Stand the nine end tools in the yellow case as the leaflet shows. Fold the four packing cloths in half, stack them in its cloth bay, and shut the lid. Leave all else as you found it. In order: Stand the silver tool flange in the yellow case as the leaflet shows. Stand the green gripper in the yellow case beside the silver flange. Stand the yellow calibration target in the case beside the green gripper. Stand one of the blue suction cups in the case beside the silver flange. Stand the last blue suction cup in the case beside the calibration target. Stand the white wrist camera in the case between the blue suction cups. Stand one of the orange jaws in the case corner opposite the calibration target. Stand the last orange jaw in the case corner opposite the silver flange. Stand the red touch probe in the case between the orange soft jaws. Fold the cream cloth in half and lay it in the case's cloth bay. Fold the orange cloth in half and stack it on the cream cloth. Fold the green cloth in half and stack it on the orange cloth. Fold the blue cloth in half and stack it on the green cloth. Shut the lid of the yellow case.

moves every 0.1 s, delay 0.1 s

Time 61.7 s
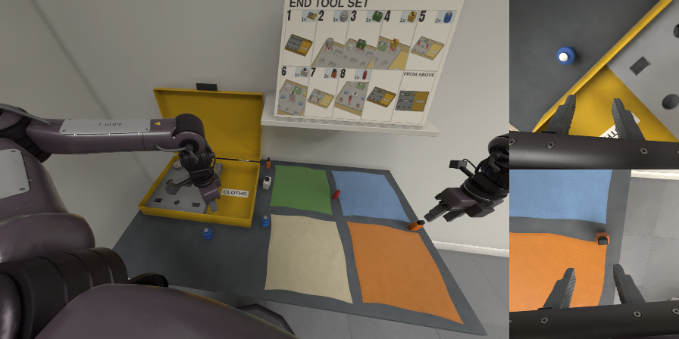C545 R645622316500600500600500502050e619533247 L464629331500600501448499585048e399540305 E522545

L495509467499510500500
L496508473499508500500
L498506481500506500500
L499503488500503500500
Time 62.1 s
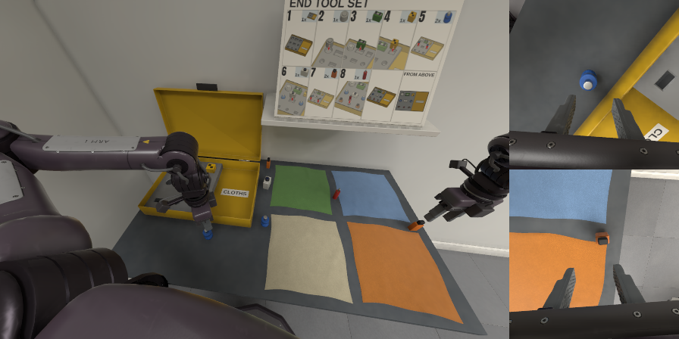C545 R645622316500600500600500502050e619533248 L463633318499600500461500592048e395544301 E522545

L499501494
hold
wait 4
L499500500
hold
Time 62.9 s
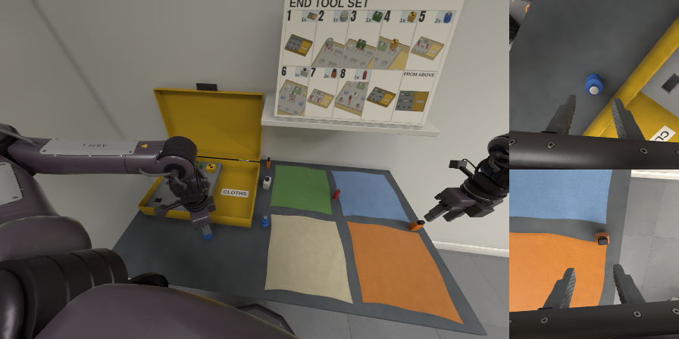C545 R645622316500600500600500502050e619533248 L462633316499600500462500593048e394545300 E522545

hold
hold
L499503499
L498506498500501499500
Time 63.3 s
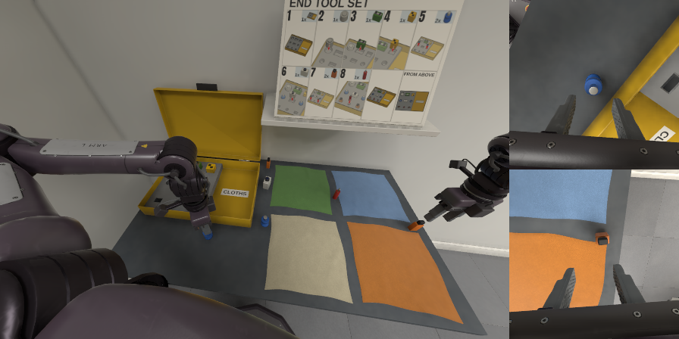C545 R645622316500600500600500502050e619533248 L462634316499600500462500593048e394545300 E522545

L497510497
L496513497
L497517498
L499518499
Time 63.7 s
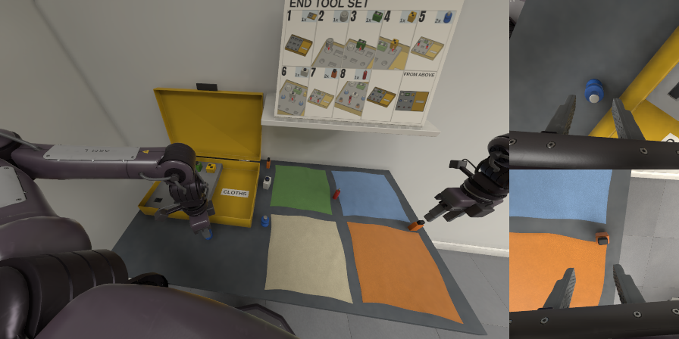C545 R645622316500600500600500502050e619533248 L461639315500600500463500593048e393547299 E522545

L500517499
L499514499e503507504
L499509499
L500505499
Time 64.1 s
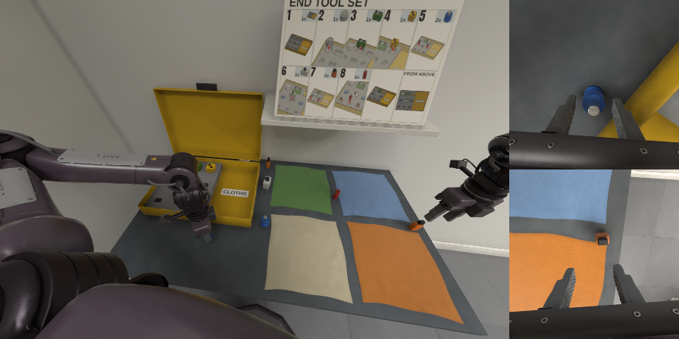C545 R645622316500600500600500502050e619533248 L461646315500600500463500593048e394549301 E522545

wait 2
L499500499
hold
L499500499500500500460
L500499499500500500460
